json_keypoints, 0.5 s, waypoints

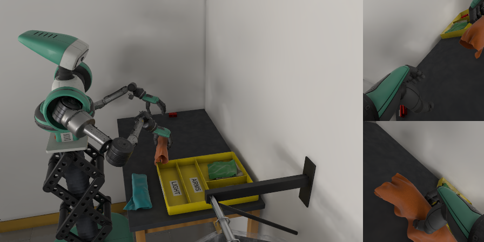R 454 -58 95, 3 1 -100, 100 9 3, 34, tips 19 12 124, 21 65 125, 4 57 127, -13 56 123, -28 56 109. L 462 272 122, 22 -9 -97, -90 37 -23, 66, tips 15 -6 124, 21 -88 125, 4 -88 125, -12 -88 122, -27 -90 109. Base. Camera 246 -1619 1069, 17 87 -47, 98 -20 -3
{"right": {"points": [450.6, -59.9, 214.6, 427.4, -61.0, 93.9, 481.0, -56.0, 95.5], "thumb": [18.8, 11.9, 124.3], "index": [20.8, 64.5, 125.2], "middle": [4.1, 56.9, 127.5], "ring": [-13.4, 55.7, 123.4], "little": [-28.4, 55.9, 109.3]}, "left": {"points": [436.0, 282.8, 238.4, 423.0, 287.9, 111.7, 500.6, 255.5, 131.9], "thumb": [14.9, -6.2, 124.4], "index": [21.2, -87.5, 125.2], "middle": [3.8, -87.7, 125.0], "ring": [-12.5, -87.9, 121.7], "little": [-27.4, -89.9, 109.0]}, "base": [0.0, 0.0, 0.000]}

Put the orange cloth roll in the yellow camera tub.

{"right": {"points": [454.7, -120.5, 217.1, 439.1, -121.2, 96.6, 477.6, -116.3, 97.8], "thumb": [16.3, 36.0, 121.3], "index": [20.6, 55.4, 122.7], "middle": [4.7, 46.5, 122.6], "ring": [-12.5, 50.0, 121.3], "little": [-27.0, 54.9, 109.4]}, "left": {"points": [435.6, 282.7, 238.6, 422.6, 287.9, 111.8, 500.3, 255.5, 132.0], "thumb": [14.9, -5.9, 124.4], "index": [21.3, -87.4, 125.1], "ring": [-12.5, -88.0, 121.7]}, "base": [-0.1, 0.2, 0.000]}
